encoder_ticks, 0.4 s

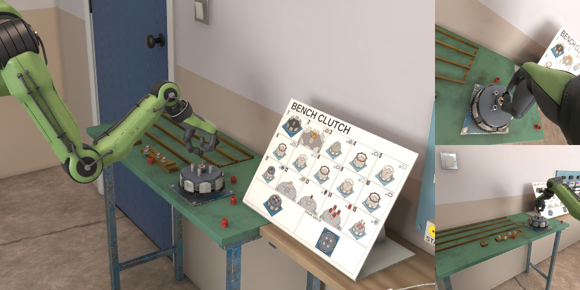R joints 17 10 110 -91 16, 545 -234 115, 0 -1 -100, 96 -28 0, 2, tips 18 34 106, 19 57 108, 7 44 67, -10 41 60. Torso joints 714. Base. Camera -230 -1664 844, 46 80 -40, 87 -50 1
2241,2166,3298,1008,2231,2,18,34,106,19,57,108,7,44,67,-10,41,60,714,0,0,2048

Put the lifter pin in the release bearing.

2219,2177,3283,1042,2250,0,18,36,105,19,54,106,7,44,67,-10,41,60,714,0,0,2048
